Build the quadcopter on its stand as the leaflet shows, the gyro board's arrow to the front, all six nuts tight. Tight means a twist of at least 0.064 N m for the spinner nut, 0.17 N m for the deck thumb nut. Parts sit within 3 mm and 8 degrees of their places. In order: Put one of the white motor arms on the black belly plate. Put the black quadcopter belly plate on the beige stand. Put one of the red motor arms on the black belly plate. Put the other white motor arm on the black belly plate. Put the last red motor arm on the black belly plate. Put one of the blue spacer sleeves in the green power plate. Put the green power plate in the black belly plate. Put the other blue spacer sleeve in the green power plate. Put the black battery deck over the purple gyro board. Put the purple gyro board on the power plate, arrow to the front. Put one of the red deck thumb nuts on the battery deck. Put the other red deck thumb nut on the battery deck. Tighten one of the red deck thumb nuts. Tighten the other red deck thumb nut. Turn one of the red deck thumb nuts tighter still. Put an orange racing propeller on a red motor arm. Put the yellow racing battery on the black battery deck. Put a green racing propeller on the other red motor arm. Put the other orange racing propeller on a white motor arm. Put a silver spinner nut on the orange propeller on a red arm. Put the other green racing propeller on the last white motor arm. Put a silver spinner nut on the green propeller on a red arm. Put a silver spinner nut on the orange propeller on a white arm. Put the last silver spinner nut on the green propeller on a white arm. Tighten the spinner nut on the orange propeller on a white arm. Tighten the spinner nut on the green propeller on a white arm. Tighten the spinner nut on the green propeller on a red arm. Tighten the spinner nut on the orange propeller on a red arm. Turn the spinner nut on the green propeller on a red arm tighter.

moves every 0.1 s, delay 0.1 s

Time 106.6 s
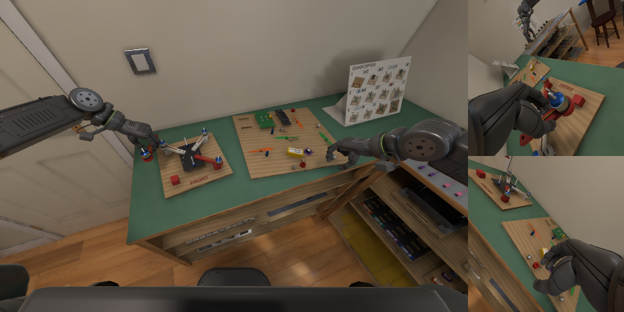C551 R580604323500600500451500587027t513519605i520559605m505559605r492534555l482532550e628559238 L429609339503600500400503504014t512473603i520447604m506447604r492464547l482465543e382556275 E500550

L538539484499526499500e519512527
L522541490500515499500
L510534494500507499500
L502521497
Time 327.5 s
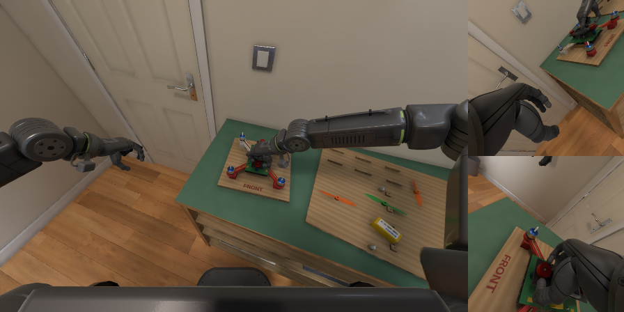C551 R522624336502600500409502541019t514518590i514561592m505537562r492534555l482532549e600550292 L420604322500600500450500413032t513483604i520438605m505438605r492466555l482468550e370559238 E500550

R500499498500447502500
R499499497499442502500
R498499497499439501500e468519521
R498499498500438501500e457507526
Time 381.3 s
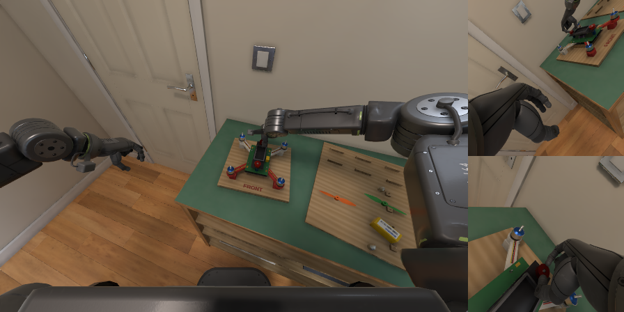C551 R530623365500600500512500599010t514523591i515554591m505538552r492536547l482536543e586551301 L420604322500600500450500413032t513483604i520438605m505438605r492466555l482468550e370559238 E500550

hold
hold
hold
hold
R500501498499509499500
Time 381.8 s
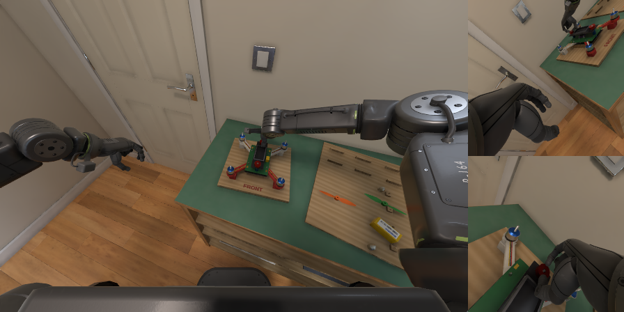C551 R530623365500600501518499598010t514523591i515554591m505538552r492536547l482536543e584551302 L420604322500600500450500413032t513483604i520438605m505438605r492466555l482468550e370559238 E500550

R500501498499515499500
R500501498499514500500
R500501498500508500500
hold
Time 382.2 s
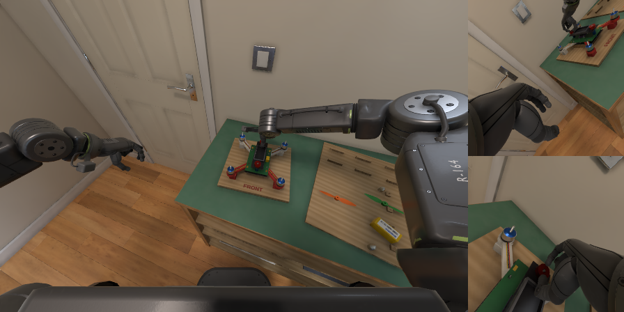C551 R530623364500600500531500595010t514523591i515554591m505538552r492536547l482536543e582551303 L420604322500600500450500413032t513483604i520438605m505438605r492466555l482468550e370559238 E500550

hold
hold
R500502499500508500500
R500502498500515500500
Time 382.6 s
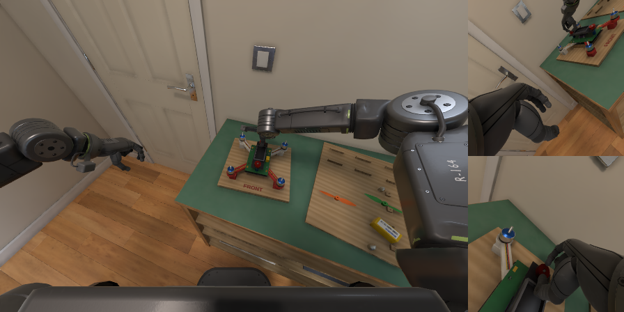C551 R530623365500600501536500593010t515524591i515555592m505538552r492536547l482536543e581551303 L420604322500600500450500413032t513483604i520438605m505438605r492466555l482468550e370559238 E500550

R500502498499514500500
hold
hold
hold
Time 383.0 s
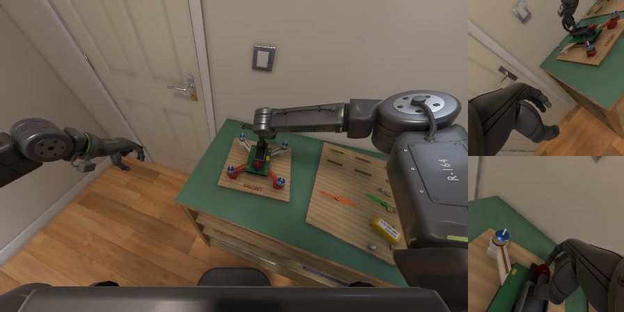C551 R530623364500600500544500590010t515524590i515555592m505538552r492536547l482536543e579552304 L420604322500600500450500413032t513483604i520438605m505438605r492466555l482468550e370559238 E500550

R501499499500500500500
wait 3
R501501499t506514493i502486493
R501502499t502506498i500494498
R500502499500500500500t500499500i499500500
R500502499i499501500
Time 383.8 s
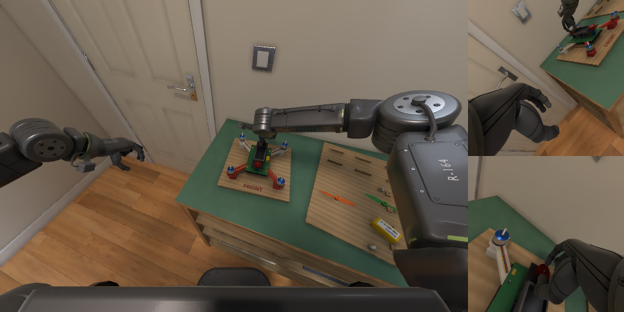C551 R530623365500600500544500590010t515523591i515555592m505538552r492536547l482536543e579552304 L420604322500600500450500413032t513483604i520438605m505438605r492466555l482468550e370559238 E500550

Rt500498500i500502500
Rt500497500i500503500
Rt499495500i500506500
Ri499505500m500499504r500500503l500500502
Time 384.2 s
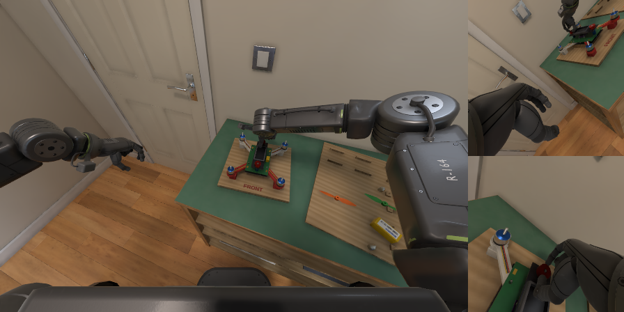C551 R530624364500600500544500590014t515521590i515557592m505538552r492536547l482536543e579552304 L420604322500600500450500413032t513483604i520438605m505438605r492466555l482468550e370559238 E500550

Rm500500505r500498505l500499503
R501499499500497500500i499501500m500500506r500497504l501498505
R501499499500482500500m500500505r500499504l500499503
R501499499500465500500m500499504r500499504e523498490
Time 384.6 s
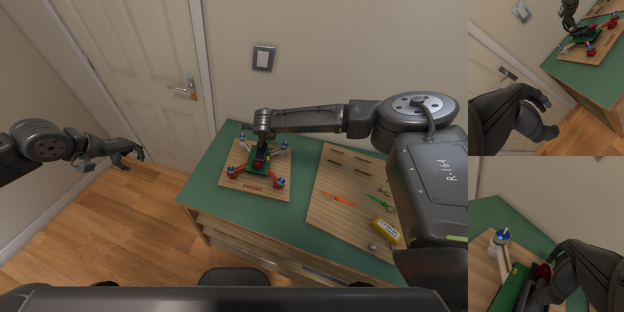C551 R529624364500600500542500591019t514518590i514561592m505537558r492534552l482534547e580552303 L420604322500600500450500413032t513483604i520438605m505438605r492466555l482468550e370559238 E500550

R502500499500453500500m500499503r500500503l500500501
R502499499500449500500l500500501e527496486
R501499500500447501500m500500501r500500501
R500499500500450501500l500500501
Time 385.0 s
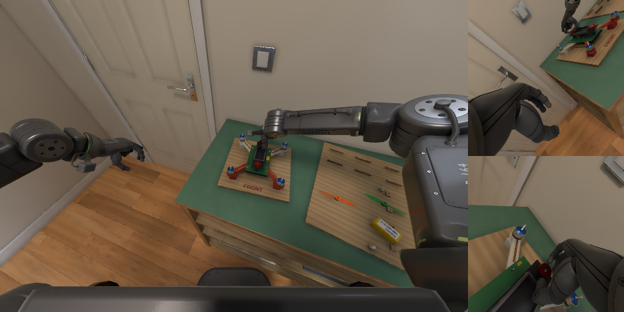C551 R529624364501600499489501599019t514518590i514561592m505536562r492534555l482534548e589551299 L420604322500600500450500413032t513483604i520438605m505438605r492466555l482468550e370559238 E500550

R501498501501465501500e508497495
R501498500501482501500l501499502
R501498500501494501500
Rt500503500i500497500
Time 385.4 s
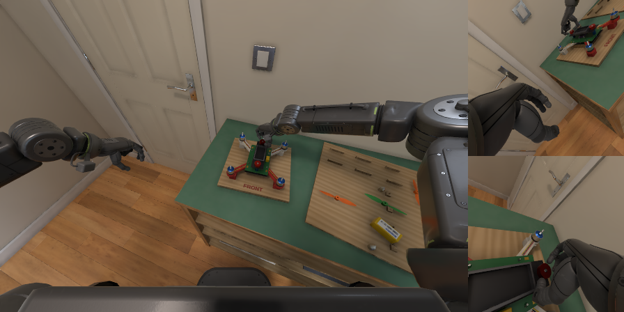C551 R529624365501600500452501588019t514518590i514561592m505536562r492534555l482533550e592550297 L420604322500600500450500413032t513483604i520438605m505438605r492466555l482468550e370559238 E500550

Rt500505500i500495500
hold
Ri501495500
Ri501495500
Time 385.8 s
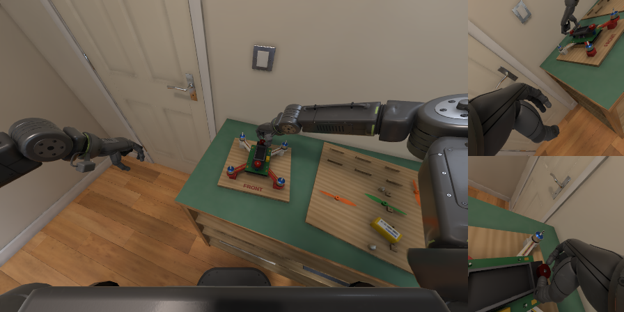C551 R529624365501600500452500588011t514522590i514556592m505536562r492534556l482533550e592550298 L420604322500600500450500413032t513483604i520438605m505438605r492466555l482468550e370559238 E500550

Rt500497500i501495500
Rt500501499i500497498l500500499
Rt501508497i502491495m500500498r500500498l500500498
Rt502515494i503486491m500500497
Rt501513495i502488493r500500497l501500498
R500500498500501500500t501514494i502486492m500500497l501500498
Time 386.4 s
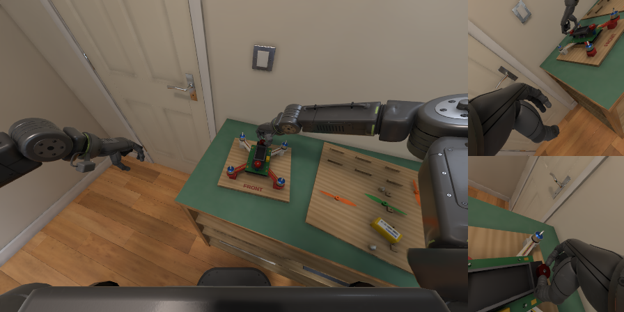C551 R529624365500600500452500588010t515523590i516554591m505537559r492534554l482533548e592550297 L420604322500600500450500413032t513483604i520438605m505438605r492466555l482468550e370559238 E500550

R500500498500508500500i502485492r500500498
R501500498500516500500m500500497r500500498l500500498
R500500498500521501500i502485491r500500498l500500498
R500500498501522501500
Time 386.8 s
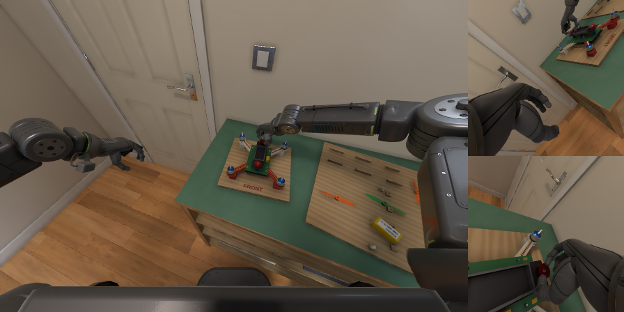C551 R530624365501600500463501593010t514523590i518554592m505537557r492533551l482533546e591550298 L420604322500600500450500413032t513483604i520438605m505438605r492466555l482468550e370559238 E500550

R500500498501516500500m500500498r500500498l500500498
hold
R500500498500503500500t505513493m500500498r500501498l500501498
hold
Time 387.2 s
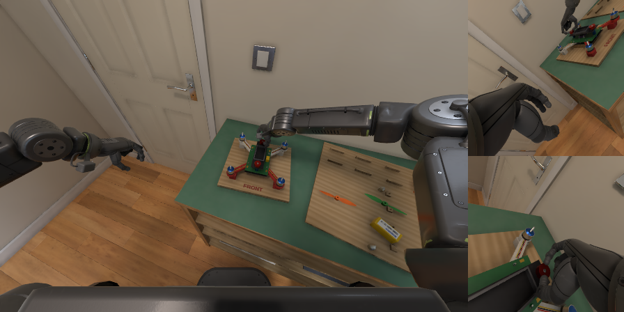C551 R530624365501600500479500598009t512524590i519554592m505537554r492533549l482533544e590551299 L420604322500600500450500413032t513483604i520438605m505438605r492466555l482468550e370559238 E500550

hold
R500500498500510500500i499485491m500501499r500501499l500501499
R500500498500518500500e491500505
R500500498500517500500
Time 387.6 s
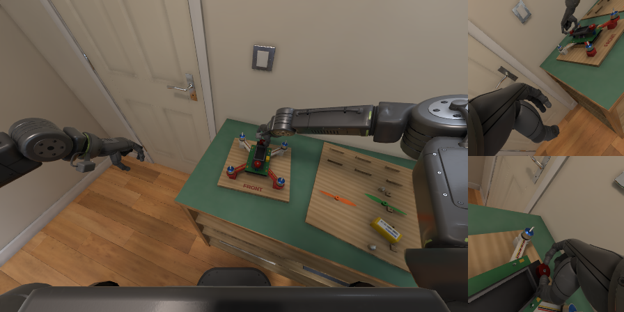C551 R530624365500600500485500599009t512524590i520554592m505537553r492535548l482535543e589551299 L420604322500600500450500413032t513483604i520438605m505438605r492466555l482468550e370559238 E500550

Rt507513494i498484491r499501499
hold
R501500499
Rt508514493i503485492r500501500
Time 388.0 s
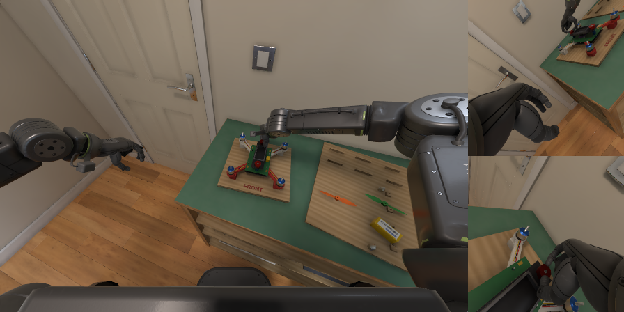C551 R530624365501600500496500600010t511524590i514555592m505538553r491535547l482535542e588551300 L420604322500600500450500413032t513483604i520438605m505438605r492466555l482468550e370559238 E500550

Rt506511495i502488494
Rt502504498i500496498
R501500499500500500500t500499500i500501500r500499500
R501500499500499500500
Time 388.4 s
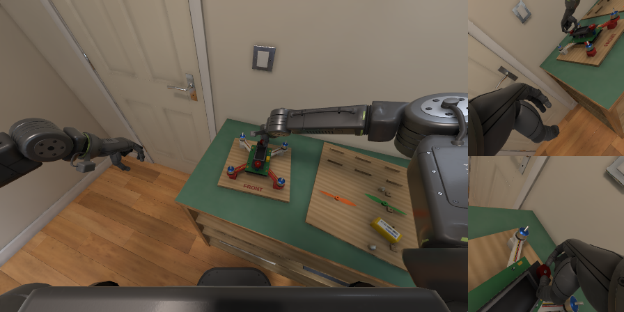C551 R530624365500600500496500600010t511524590i514555592m505538553r492536547l482535542e588551300 L420604322500600500450500413032t513483604i520438605m505438605r492466555l482468550e370559238 E500550

R501500499t499497500i499502500
R501500499500499500500t499497500i499503500
Rt499494500i499506500m500500501r500500501l500500501
Rt501496500m500499505r500498502l500499503
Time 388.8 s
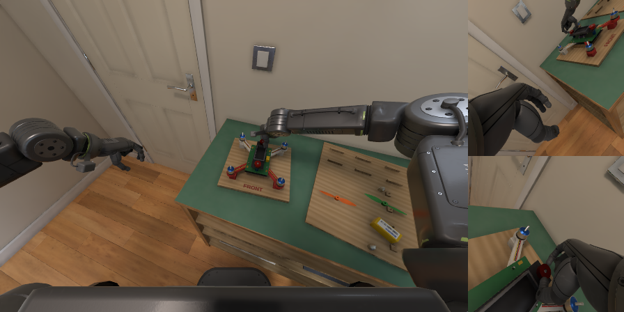C551 R529624365501600500495500600016t510520590i514559592m505538553r492535547l482535543e588551300 L420604322500600500450500413032t513483604i520438605m505438605r492466555l482468550e370559238 E500550

Rt503498500i500502499m500500505r500499505l500498505
Rm500500505r500499503l500499503
R501499499500498500500m500500505r500500502
R501500499500487500500r500501503l500500501
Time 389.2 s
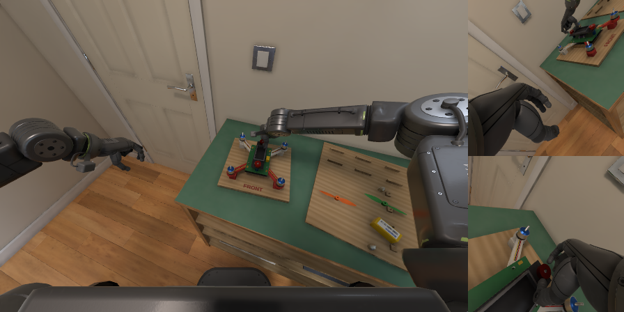C551 R529624365501600500494500600019t513518590i514561591m505537559r492534551l481534546e588551300 L420604322500600500450500413032t513483604i520438605m505438605r492466555l482468550e370559238 E500550

R501500499500476501500
R501499499501478501500m500500501r500500503
R501498499501487501500m500500501r500500502l501500501
Rl501500501
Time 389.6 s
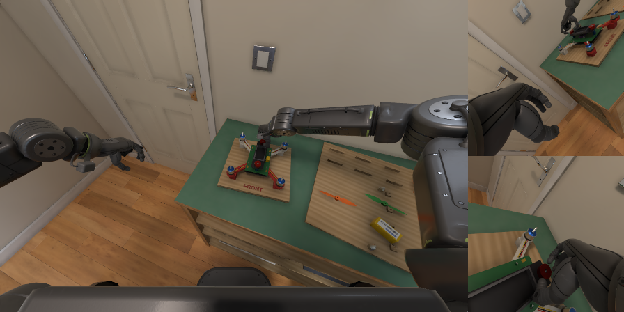C551 R529624365500600500472500596018t513518590i514561591m505537562r492534555l482533548e591551298 L420604322500600500450500413032t513483604i520438605m505438605r492466555l482468550e370559238 E500550

Rt501502500i500498500r500500501l501499502
Rt501505500i500495500
R501500499
Ri501495500l500500501e498498501
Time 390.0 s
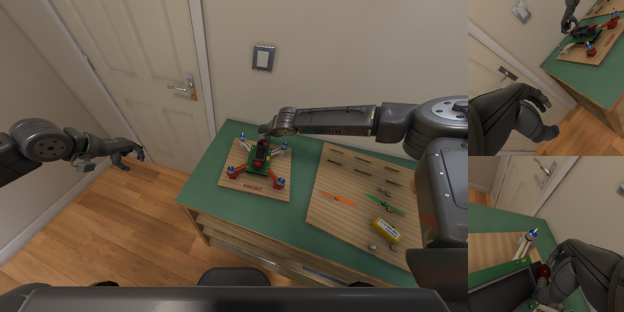C551 R529624365500600500471500596013t514521590i514557591m505537562r492534556l482532549e591551298 L420604322500600500450500413032t513483604i520438605m505438605r492466555l482468550e370559238 E500550

Ri500495500
Rt500501500i500499500
Rt500503499i501495498m500500499r500500499l500500499
Rt501509496i502490494m500500497r500500497l500500498
R501500499500501500500t501515494i503485492l501500498
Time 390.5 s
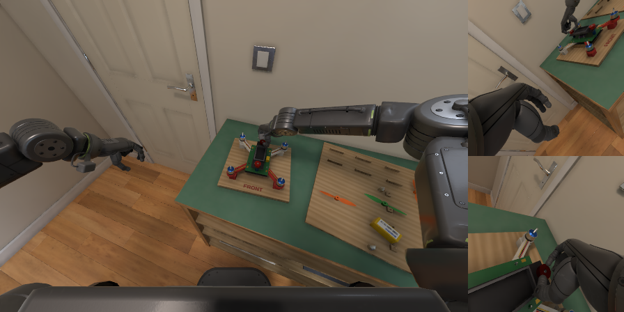C551 R529624365500600500471500596010t514523590i515555591m505537562r492534555l482533550e591551298 L420604322500600500450500413032t513483604i520438605m505438605r492466555l482468550e370559238 E500550

R501500499500508500500m500500497l501500498
R501500499500516500500t502516493i503483492m500500497r500500498l501501498
R501500498500522500500t502517492r500500498
R501500498500523500500m500500497r500500498l500500498
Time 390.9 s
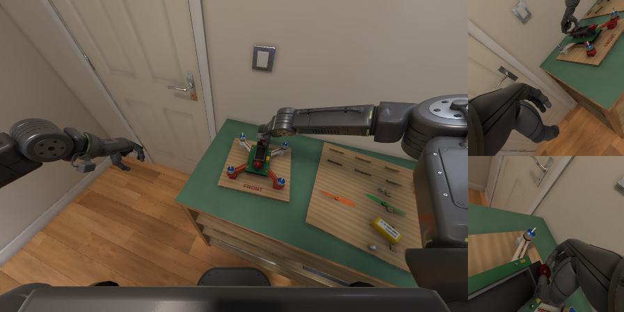C551 R530624365500600500482500598010t514523591i517554591m505537558r492534552l483533547e590551299 L420604322500600500450500413032t513483604i520438605m505438605r492466555l482468550e370559238 E500550

R500500498500516500500r500500498l500500498
hold
Rt505516492m500500498r500500498l500500498
hold
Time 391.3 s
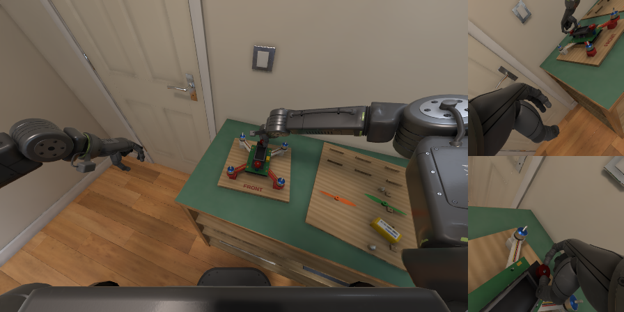C551 R530624365500600500500500600009t512524591i519554592m505537555r492534549l482533544e588552300 L420604322500600500450500413032t513483604i520438605m505438605r492466555l482468550e370559238 E500550

hold
R500501498500510500500t506516492m500501498r500501499l500501499e492499504
R500501498500519500500
R500501498500518500500
